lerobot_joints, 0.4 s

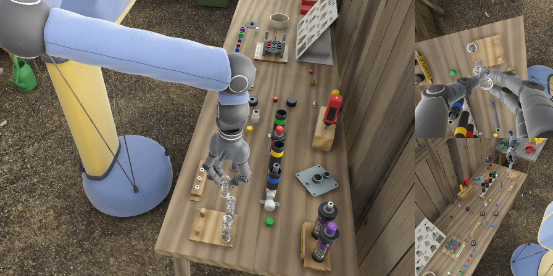R joints 104 72 -119 90 -74 5 -54, 674 -697 225, -2 1 -100, -94 33 2, 18, tips 0 -20 176, 15 20 178, -15 22 178. Torso joints 871. Base. Camera 720 -1337 1019, -11 70 -70, 99 16 0
{"j1.pos": 103.5, "j2.pos": 72.4, "j3.pos": -119.1, "j4.pos": 89.7, "j5.pos": -74.5, "j6.pos": 4.5, "j7.pos": -53.9, "grip.pos": 12, "thumb_x.pos": 0.0, "thumb_y.pos": -19.9, "thumb_z.pos": 176.0, "index_x.pos": 15.2, "index_y.pos": 20.0, "index_z.pos": 177.8, "middle_x.pos": -15.2, "middle_y.pos": 21.5, "middle_z.pos": 177.7, "t1.pos": 870.9, "forward.pos": 0.0, "left.pos": 0.0, "turn_left.pos": 0.0}

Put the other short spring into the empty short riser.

{"j1.pos": 103.7, "j2.pos": 63.6, "j3.pos": -119.4, "j4.pos": 86.3, "j5.pos": -74.2, "j6.pos": 7.6, "j7.pos": -56.6, "grip.pos": 2, "thumb_x.pos": 0.0, "thumb_y.pos": -9.9, "thumb_z.pos": 172.3, "index_x.pos": 15.2, "index_y.pos": 11.2, "index_z.pos": 175.0, "middle_x.pos": -15.2, "middle_y.pos": 14.4, "middle_z.pos": 174.9, "t1.pos": 870.2, "forward.pos": 0.0, "left.pos": 0.0, "turn_left.pos": 0.0}
